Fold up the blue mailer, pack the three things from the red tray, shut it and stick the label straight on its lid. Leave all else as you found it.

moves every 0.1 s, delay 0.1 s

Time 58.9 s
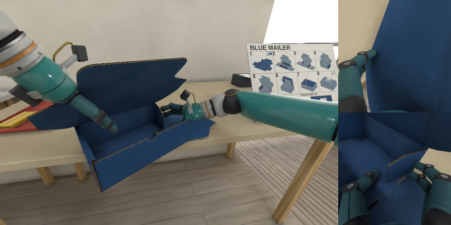C526 R489558348409539513505477597072t500458645i512551646m488542647e578520277 L456534316526585546583505444087t500550646i512452647m488440646e379472249 E489526

Rt500494501i500496501m500503500 L491479491t500504500i500495500m500507501
L491474488m500508501
Rt500493501m500502500 L492478491
L496490497m500505501
Rt500494501 Lm500502500
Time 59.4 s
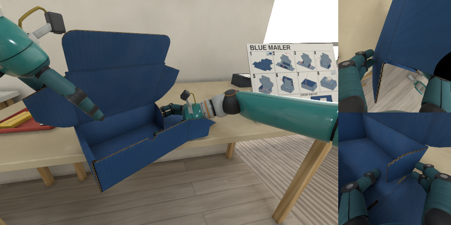C526 R490558348409539513505478597073t500458645i512551646m488545647e578520277 L453522310525586545583505444089t500554646i512447647m488448647e376465244 E489526

Rm500501500 Lm500499500
R499501502500500500500 L499501502
hold
hold
Rt500501500i500495500m500496500
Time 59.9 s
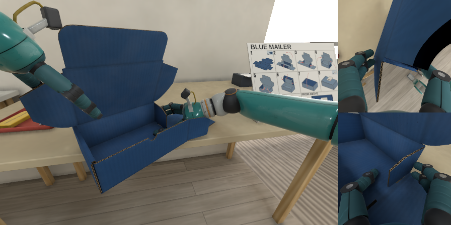C526 R489557348408538512505479598077t500453646i512548647m488546647e578520277 L453522310526586545583504444090t500554646i512447647m488447647e376465243 E489526

R502503498t500499500i500499500m500501500
R502506498500500499500 L499500498500500500500
R503512499500501498500t500498500i500501500 L495491491502501500500
R504516499501501497500 L492480484503501500500
R504517498m500501500 L490473481
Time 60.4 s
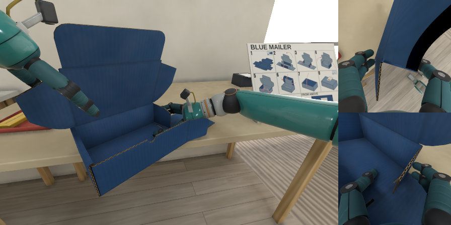C526 R489558348409538514505478597077t500453646i512547647m488547647e578520277 L451518308526585547582506444090t500554646i512447647m488447647e373462239 E489526

Rt500498500 L491471482
R504517500t500496500 L491470483
R504517500502500496500 L492472485
Rt500495500 L494483491
hold
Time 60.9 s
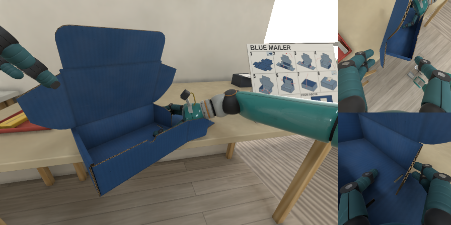C526 R490558348409539513505480598077t500454645i512548647m488547647e577520277 L447503298526584548582507444090t500554646i512447647m488447647e369453230 E489526

Rt500494500
hold
Rt500493500 L500500502
hold
Rt500493500 L501499502
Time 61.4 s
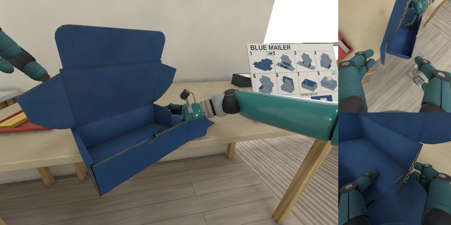C526 R490558348409539513506480598077t500453645i512548647m488547647e578520277 L446502298526584547582506444090t500554646i512447647m488447647e369453230 E489526

R504516499t500492500
hold
Rt500492500
hold
Rt500491500i500501500m500501500
R504516500t500482499i500508500m500509500 L498505509501498498500
R504516501t500480499 L497513519502495494500
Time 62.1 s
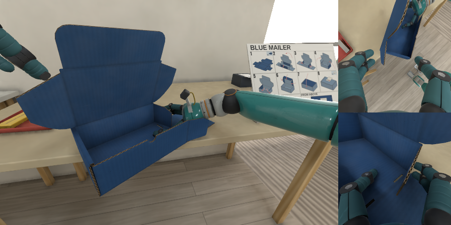C526 R490558349409539513506480598078t500453645i512548647m488548647e577520278 L447502298526584548583506444090t500554646i512447647m488447647e369454230 E489526

R504517501t500479498 L496519526503493492500
R503517500t500480497 L495521528503492492500e500514504
R503518499t500481497 L495520528504492492500
R503518499t500481496i500501500 L494519528504492492500
R503518499 L490513529503493493500
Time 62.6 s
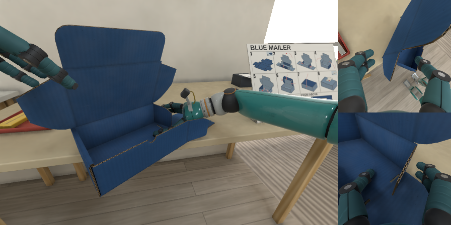C526 R490558351409539514506480598094t500444646i512555647m488556647e576519278 L444512312531577556589497455090t500554646i512447647m488447647e369462232 E489526

L482501530
L477493530501499499500
L475489530
L475494530
L475501530
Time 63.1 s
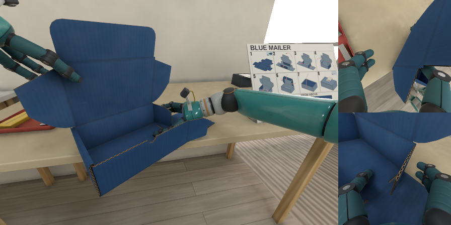C526 R490558351409539514506481598097t500442645i512556647m488556647e575519279 L434511327532574559591493459090t500555646i512447647m488447647e370463235 E489526

Rt500486497 L474506530
L474508530
L474509530t500498500
Rt500487497 L474509530
L485500511e501498503
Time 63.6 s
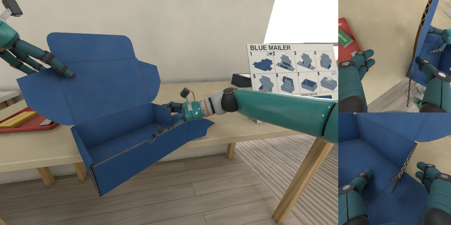C526 R490558351409539514506481598097t500442645i512556647m488556647e575519279 L420514343532575558591493459091t500556646i512447647m488447647e374468241 E489526

L502487482t500497500
Rt500488497 L513478462
L518476456t500497500
L522481456499502502500t500497500
Rt500488498 L528489457497505504500t500499500
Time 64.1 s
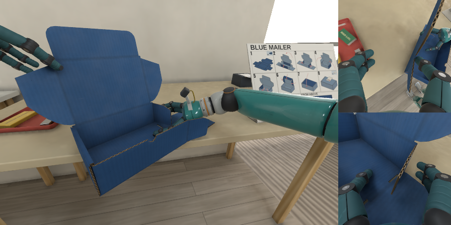C526 R490558351409539514506481598097t500442645i512556647m488556647e576519279 L423505330531574559591494460089t500553645i512447647m488447647e368459229 E489526

L532494458496506506500t500501500
Rt500489498 L533497459496507507500
L533498460496508508500
Rt500489499 L533499460496508508500e504489505
L535504465497509507500
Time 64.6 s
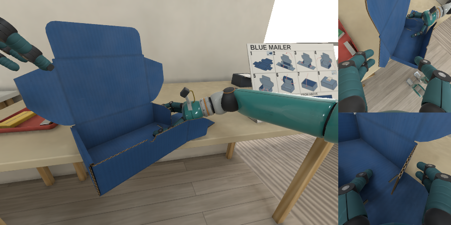C526 R490558351409539514506481598097t500442645i512556647m488556647e575519279 L440502306528581551586503449089t500554645i512447647m488447647e368453228 E489526

L538514473498510506500
L540526482498511504500
Rt500489498 L539531492500512503500
L537536497500512502500
Rt500490498 L534537500500511502500
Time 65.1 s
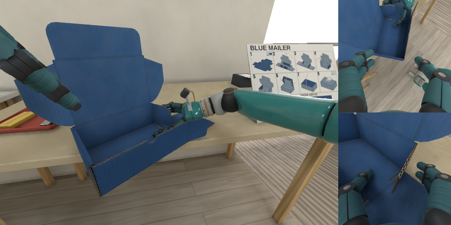C526 R490558351409539513506481598097t500442646i512556647m488556647e575519279 L461514295530585545574509433089t500554645i512447647m488447647e375462243 E489526

L526537505501508502500
L515537511501505501500e512523515
L506536515e508521509
L501535517e506521505
L500534518
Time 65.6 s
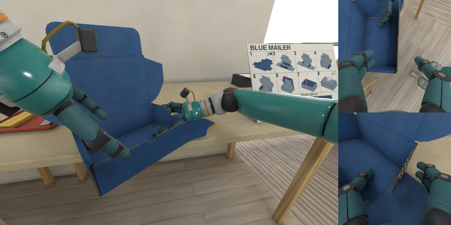C526 R490558351409539513506481598096t500443645i512556647m488556647e575519279 L471533299532585542566512426089t500554645i512447647m488447647e382475251 E489526

L500533518
L499526514
L499512507
L500503502
hold
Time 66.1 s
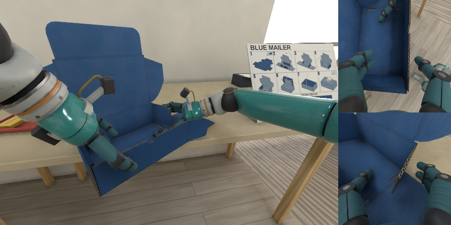C526 R490558351409539513506481598096t500442645i512556647m488556647e575519279 L470545306532585542566512426089t500554645i512447647m488447647e384481252 E489526

hold
Rt500491499 L500500501
L498500503
L490500508500502499500
Rt500491498 L483500514500505499500
L479501516499508500500
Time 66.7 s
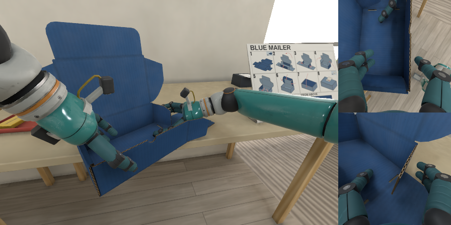C526 R490558351409539513506481598096t500443646i512556647m488556647e575519279 L468545307534585541565511424089t500554645i512447647m488447647e382479251 E489526

L479501517499511500500
L476501518500512501500
L476501520501513501500t500493501
L478501521500513500500t500492501
Rt500488499 L481501521500512500500t500490501
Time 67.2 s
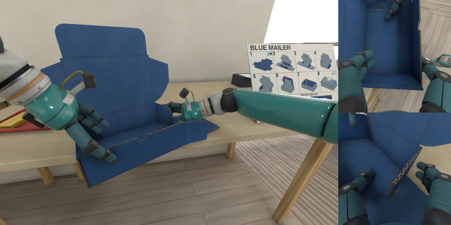C526 R489558351409538514507480598094t500445645i512556647m488556647e575519279 L458545315541585533547511412096t500560645i512447647m488447647e380474249 E489526

L485501519501510500500t500489501
Rt500486498 L489501516501508500500t500489501
Rt500484498 L493501510t500488501
Rt500483497 Lt500488501
Rt500482497 Lt500487501
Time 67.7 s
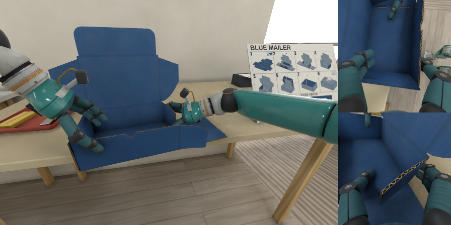C526 R489558351409538515507480598092t500447646i512556647m488556647e575519279 L453545321546585527535511407094t500558645i512447647m488447647e381476250 E489526

Lt500487501
R505518495t500494499i500496500m500495500 L497501505500501501500t500487501
R505518494t500503499m500496500 L496501509500504501500t500487501e504499505
R505518492t500505500i500493501m500493501 L494501513500507500500e506501506
R505517493t500516499i500483500m500484500 L494501514500508500500
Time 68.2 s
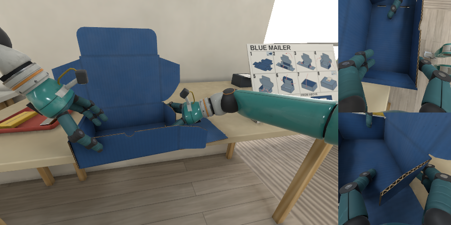C526 R489558351409539514507480598082t500454646i512553647m488552647e576520278 L452545323547585525531511405088t500552646i512447647m488447647e382476251 E489526

R504517494t500525496i500473498m500474498 L495501511501506500500
R504516494t500525494i500473497m500476497 L499501497500498501500t500493500
R503516493t500529491i500467494m500469494 L503498486500491501500
Rt500517495i500471495m500473495 L504487485500491500500t500499500
R501511494t500507500i500478497m500481497 L503478492499493500500t500504500
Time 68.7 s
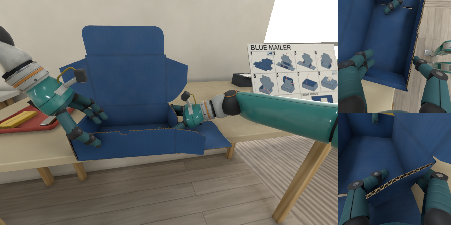C526 R490560349410540515506477597031t500485639i512534646m488531646e578521276 L451544322546585526532511406081t500545646i512447647m488447647e380473249 E489526

Rt500494504i500486498m500488498 L502476503498492500500t500505500
Rt500489505i500490499m500492499 L504481512497490501500t500504499
Rt500488504i500493499m500495499 L509493520495486503500t500503499
Rt500487505i500495500m500497500 L512506526493483504500
Rt500487505i500496500m500498500 L513510530492481504500t500502500
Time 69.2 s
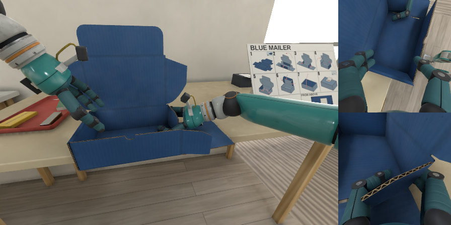C526 R490560349410540516506476597028t500485640i512531646m488529646e578521276 L454535327538588530550508414088t500553645i512447647m488447647e386468256 E489526

Rt500486505 L512510527493482504500
Ri500497499m500498499 L507506516496489503500
Rt500485504m500499499
L499502501i500498499
hold
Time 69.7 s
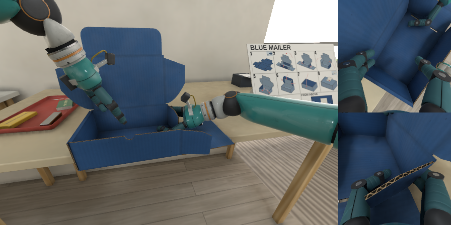C526 R490560349410540515506476597030t500484641i512533647m488530646e578521276 L458538335528591530567504426089t500554645i512449647m488447647e395468263 E489526

R500510495t500490504i500498500m500499500 L500503501i500496499m500499500
R500509495t500497501i500499500m500500501 L501508499
R501507496t500499500i500501500m500501500 L502514498500499500500i500495500
R501506497500500499500t500497501i500502500m500502500 L502517497
R502504498t500494502i500503500m500503500 L502517497499499499500
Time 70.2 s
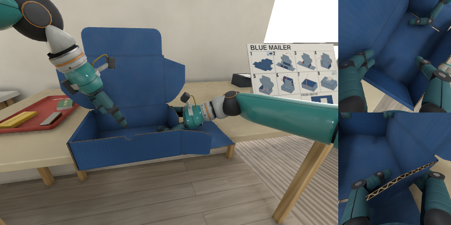C526 R490560348410540515505477597030t500486640i512535647m488531647e578521276 L458542335527591530567504426090t500554645i512447646m488447647e395470263 E489526

R502502499t500491502i500504500m500504500 L503517496
R502501500t500472505i500512500m500512500 L503517496500499500500
R501500500t500460504i500515500m500516500 L503517496i500501500
R501500499500500500500t500458502i500510500m500511500 L503517496500499500500i500502500e503505502
R501503498t500463498i500502499 L502518497
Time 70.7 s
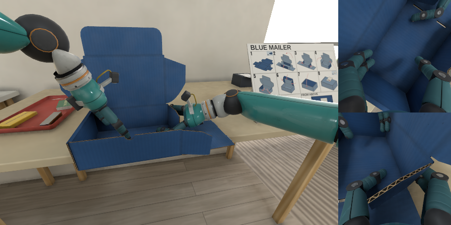C526 R491558349410540515506476597066t500463644i512548647m488544647e579520276 L459551333527591530568504427091t500554645i512445647m488447647e396474263 E489526

R501505497t500472497 L502517498
Rt500479497m500501500 L501516499
R501506496t500486498 L500516499
R501506495t500491499 L500515499
Rt500496500 L500518499
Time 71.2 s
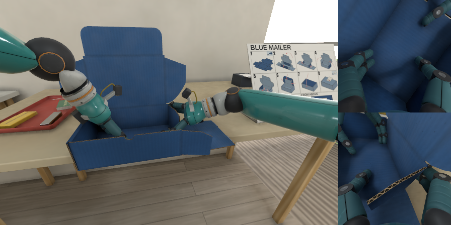C526 R491557348410540515506477597093t500437644i512547646m488547647e580520276 L460557333527591532569505428091t500554645i512446647m488447646e397477263 E489526

R501506497t500500501 L499519499t500501500
R501505498t500502500
R500504499t500503500
R500503499t500504500 Lm500500502
R501501499t500505501 Lt500501501
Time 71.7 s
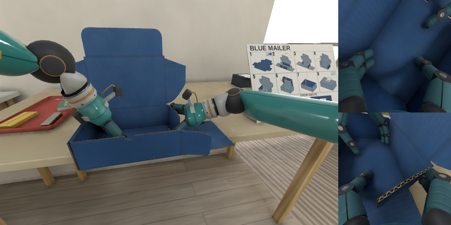C526 R491557347410540515506477597088t500442644i512547646m488547647e581521276 L460557333527591532569505428091t500554645i512446647m488447645e397478264 E489526

R501500500t500511501i500493500m500494500
R501499500t500519500i500486499m500487499 Lm500500503
R500498500t500524499i500482499m500483499
R500498499t500499500i500503500m500505500 Lt500500501m500499503
R503497499i500507500m500509500
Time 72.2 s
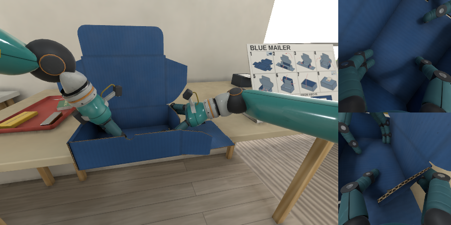C526 R492557346410541516506476597059t500464645i512541646m488539647e583521275 L460557333527591532569505428091t500555645i512446647m488448646e397477264 E489526

R515492502i500508500m500511499
R529487508i500504500m500506499e520490499 Lt500500501m500498502
R537486511i500501500m500501500e523488499 Lt500500501m500498502
R540487510499501499500i500499500m500498500
R543489502495504496500 Lm500497502
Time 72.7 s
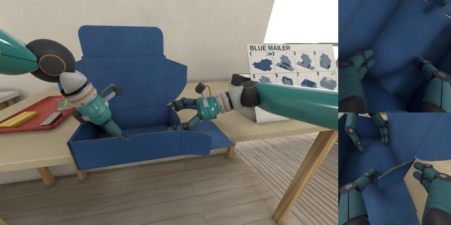C526 R505551348410541516506476597080t500452646i512549646m488549646e593516274 L460557333527591532569506428091t500555646i512446647m488447647e397477264 E489526

R544489494492508492500i500498500 Lm500497501
R544491485488511488500
R542494479486514485500
R541495476485515484500
R537495479486513486500 Lm500496501
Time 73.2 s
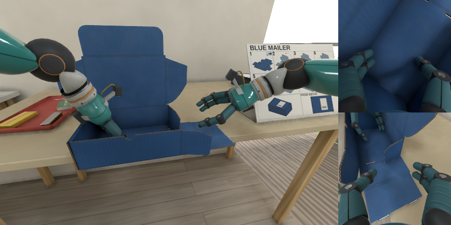C526 R528546340424561522521491597079t500452646i512548646m488548646e616499266 L460557333527591532569506428091t500554646i512446647m488447647e397477264 E489526

R522498489491508492500
R506501498
hold
hold
hold
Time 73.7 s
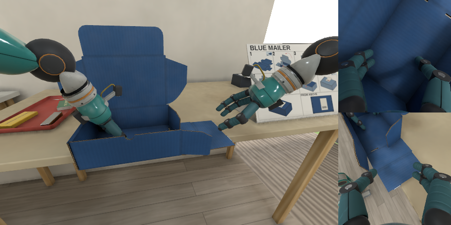C526 R536545335433571522531499595079t500452646i512548646m488548646e621494265 L460557333527591532569505428091t500554646i512446647m488447647e397477264 E489526

Lt500501500m500496501
R500502503
R500503504 Lm500495500
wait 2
R499502500i500499500m500498500
R497506489t500504500i500495500m500495500e505495495
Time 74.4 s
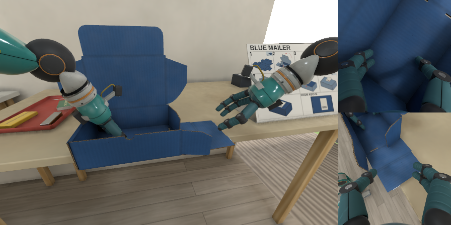C526 R536546335433571522530499595079t500452646i512548646m488548646e620494265 L460557333527591532569505427091t500554645i512446647m488447646e397477264 E489526

R495511477499501499500e510495490 Lm500495501
R493513472t500502500i500497500e510498488
R489515472t500512499i500490500m500490500e507501490
R482511481t500502500i500497500m500497500 Lt500502500
R475510489t500499500i500501500m500501500
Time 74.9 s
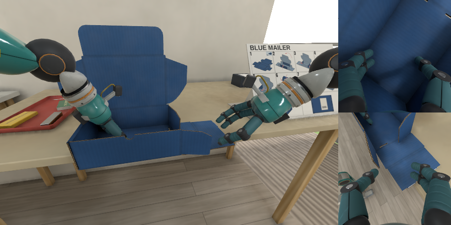C526 R532551322434571523531499595063t500460645i512540646m488540646e624493260 L460557333527591532569505427091t500554645i512446647m488447646e397477264 E489526

R475508500
R481507510
R490504522
R497502530 Lm500495502
R494501533
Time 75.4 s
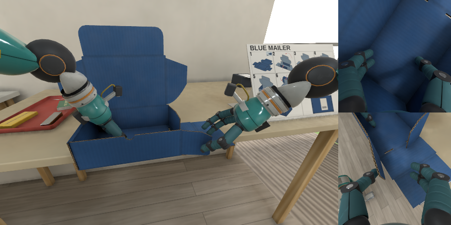C526 R523553326434571522531499595070t500456645i512543646m488542646e616499267 L460557333527591532569505428091t500554645i512446647m488447646e397477264 E489526

R486501531
R478502526t500501500 Lt500502501
R473502520 Lm500494501
R470502512t500502500 L499519499497500499500
R468502505
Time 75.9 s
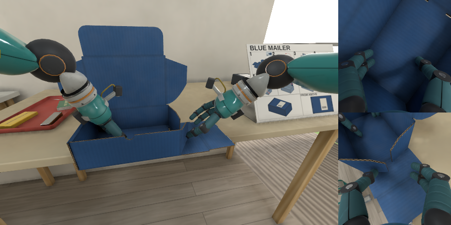C526 R513554339433571522531499595071t500455645i512543646m488542646e604503276 L460557333526591532569506428091t500554646i512446647m488447647e397477264 E489526

R468502496t500502500
R470502488
R475502481 Lm500493500
R482500478t500499500
R497489490t500498500e506493501 Lt500502500
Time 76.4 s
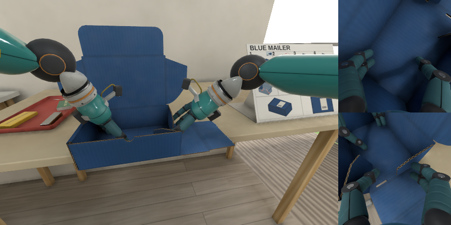C526 R499553333433571522531499595067t500459646i512544646m488542646e598505278 L460557333526591532569506428092t500555646i512446647m488447647e397477264 E489526

R513476506t500497500e513482502
R522468517t500496500i500499500e515478502 Lt500499500m500492500
R522472518t500498500e512481501
R514484512t500499500e507488500 Lt500498500
R505495506 L497519499
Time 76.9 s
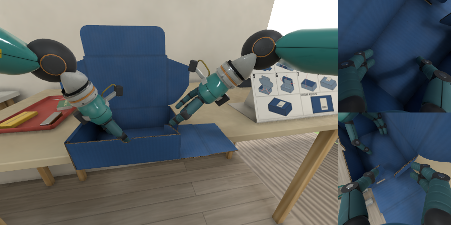C526 R506540337434571523531499595070t500456646i512543646m488542646e604496279 L461557333527591532569506428093t500557645i512446647m488447646e397477264 E489526

Lt500498501
Lt500497501m500492501
R499502502
hold
Lt500497501
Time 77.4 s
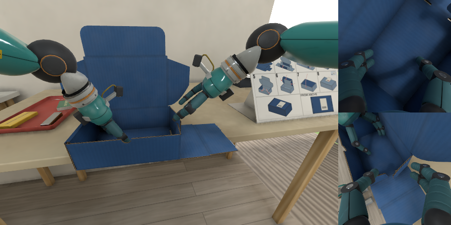C526 R507540337434571523531499595070t500456646i512543646m488542646e604497279 L461557333527591532569505428093t500556645i512446647m488446646e397478264 E489526

R500502501t500498500i500502500m500503500
R509504486500503502500t500489500i500511500m500511500
R520507467502507504500t500485500i500515500m500515500 Lt500496501
R526509455503509506500
R526508452502509506500m500507500
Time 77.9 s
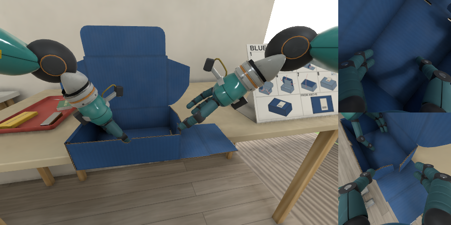C526 R514542324432567530539498592096t500443646i512556647m488555647e616497268 L461557333527591532569505428092t500556646i512446647m488446647e397478264 E489526

R525509453502509506500
R523511453502509506500
R512521458503508507500
R497533466504508507500 Lt500496500
R486544475504508507500
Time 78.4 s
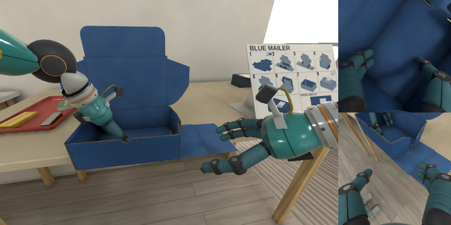C526 R521550300431556545554499584100t500441646i512558646m488558647e627508240 L461557333527591532569505427092t500555646i512446647m488446647e397478264 E489526

R479548485503507506500 Lm500494500
R480548494502504503500 Lt500496501
R485545502
R487535513500500500500
R486519524 Lt500495501
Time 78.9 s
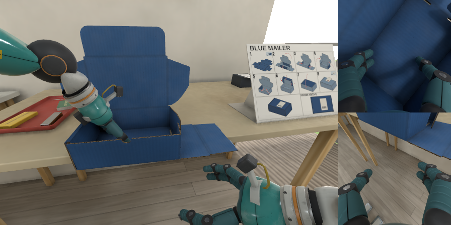C526 R513572298431550552559499580100t500441646i512558646m488558647e614529228 L461557333527591532569505427092t500555645i512446647m488446646e397478264 E489526

R489503528502499499500e490503525 Lm500495501
R495491525505498497500e497495524
R501481518508497494500e504491517
R504472511511496491500e508488512
R499470508512495488500e505490514 Lt500495501m500496501
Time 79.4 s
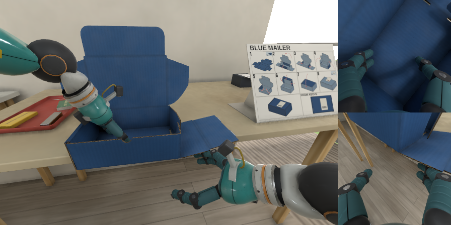C526 R511566308432550554555485582100t500441646i512557647m488558647e613527238 L461557333527591532569505428092t500555645i512446647m488444646e397478264 E489526

R490470510512495487500
R480476512510495487500
R474481514509496488500i500502500 Lm500498501
R479489511506497492500
Lm500499502
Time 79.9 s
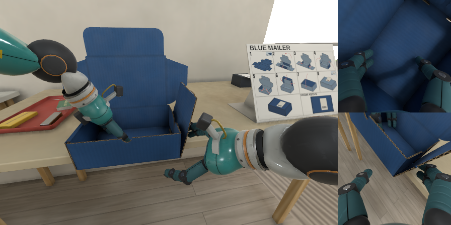C526 R503554313439553559543460581101t500441646i512559647m488558647e606527250 L461557333527591532569505428092t500555645i512446647m488444646e397478264 E489526

hold
Lm500499502
R499502502500500499500 Lm500500502
hold
R498501503i500499500 Lm500501501
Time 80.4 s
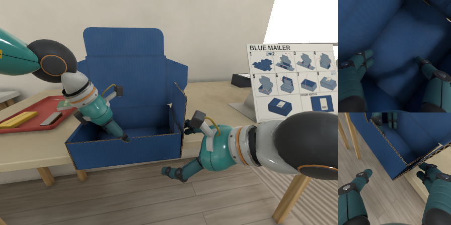C526 R502554313439553559543459580101t500441646i512559647m488558647e606527250 L461557333527591532569505428092t500555646i512446647m488445647e397478264 E489526

R498493509501498498500
R498483515503497496500
R497476515504496495500i500499500 Lm500502501
R496475512505496494500
R495475509504496493500i500499500e497482525
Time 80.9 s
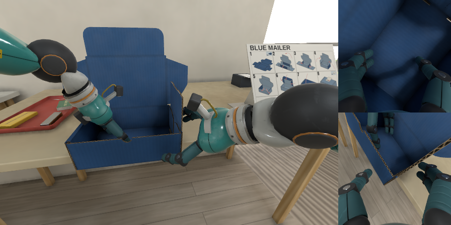C526 R502544318440553560536452580101t500441646i512558646m488558647e606521258 L461557333527591532569505428092t500555646i512446647m488445646e397478264 E489526

R492478507503496492500i500499500e494481527 Lt500494501m500502502
R485487506498497489500
R477497504494497487500i500499500 Lm500503502
R473508503490497486500
R475514502489498486500 Lm500504502
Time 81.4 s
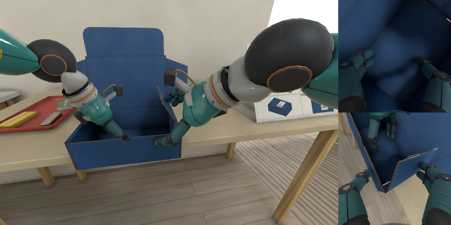C526 R493539320449567553521450584101t500441646i512559646m488558647e595514275 L461557333527591532569505428092t500555646i512446647m488445646e397478264 E489526

R482514502488498485500i500498501
R489512501488497485500
R494510501487498486500
R495510501487499487500i500501500m500497501 Lm500505502
R495512501487499486500i500501500
